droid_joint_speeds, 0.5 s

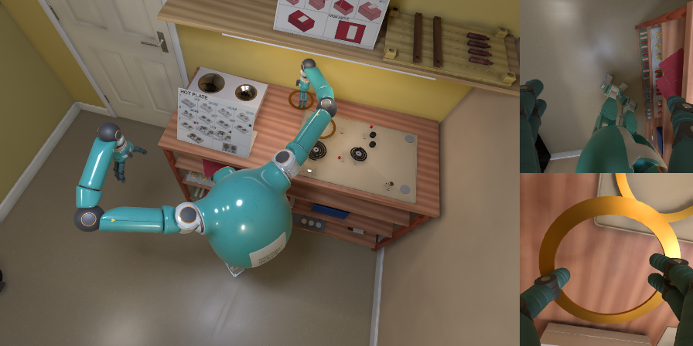R joints 79 93 -80 60 -73 86 18, 419 -640 992, -3 1 -100, -83 56 3, 84, tips 0 -48 144, 12 53 147, -12 53 147. L joints 113 92 -70 109 -60 109 -14, 358 320 1197, 0 0 -100, 47 -88 0, 126, tips 0 75 145, 12 -74 147, -12 -74 147. Torso joints 479. Base. Camera -422 232 2313, 37 -27 -89, -54 -84 3

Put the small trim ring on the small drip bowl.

[0.00, 0.00, 0.00, 0.00, 0.00, 0.00, 0.00, 0.00, 0.000, 0.000, 0.000, 0.000, 0.003, -0.001, 0.000, 0.000, 0.000, 0.00, 0.00, 0.00, 0.00, 0.00, 0.00, 0.00, 0.00, 0.000, 0.000, 0.000, 0.000, 0.000, 0.000, 0.000, 0.000, 0.000, 0.000, 0.035, 0.027, 0.026]
